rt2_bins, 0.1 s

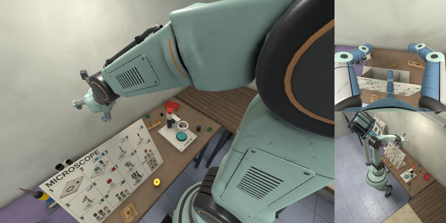R 491 94 1190, 70 14 -70, -25 -87 -42, 90, tips 0 -53 146, 46 27 147, -46 27 146. Base. Camera 29 153 1543, 50 -49 -72, -70 -71 0

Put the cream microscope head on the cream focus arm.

0 132 147 128 127 129 137 93 128 128 128 128 128 128 128 128 128 128 128 128
